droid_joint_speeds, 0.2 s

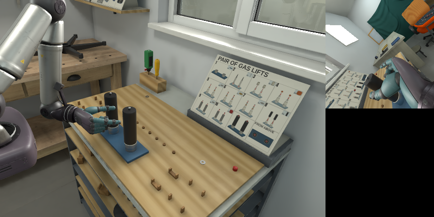R joints -23 51 3 140 82 -92 99, 405 -80 195, 94 -33 -4, -33 -94 0, 55, tips 15 -1 124, 15 95 126, 6 44 75, -10 40 66, -21 39 60. Torso joints 718. Base. Camera 101 -680 629, 57 64 -52, 77 -64 5

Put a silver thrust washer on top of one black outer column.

[0.30, -0.96, -0.16, 0.22, -0.49, 0.59, -1.09, 0.57, 0.000, 0.028, -0.043, 0.000, -0.031, -0.038, 0.000, 0.000, 0.000, 0.000, 0.000, 0.000, 0.000, 0.000, 0.000, 0.000, 0.000, 0.000, 0.00]
